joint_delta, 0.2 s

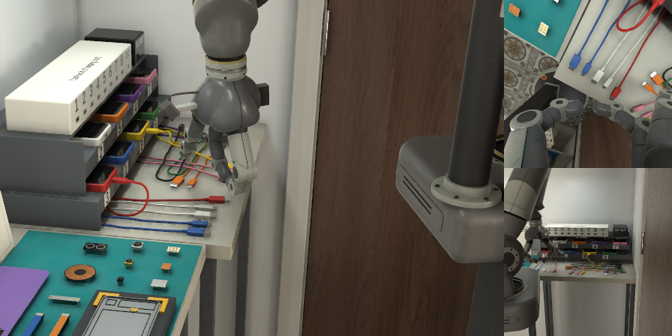R joints -34 29 54 117 -49 62 76, 159 437 915, 4 -6 -100, 97 23 2, 14, tips 0 -20 158, 30 122 160, 0 18 160, -30 122 159. Torso joints 708. Base. Camera -944 607 1415, 90 -17 -39, -16 -99 4

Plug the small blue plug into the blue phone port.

R424535445448501559642501t500500500i500504496m500500500r500503497 B500500500
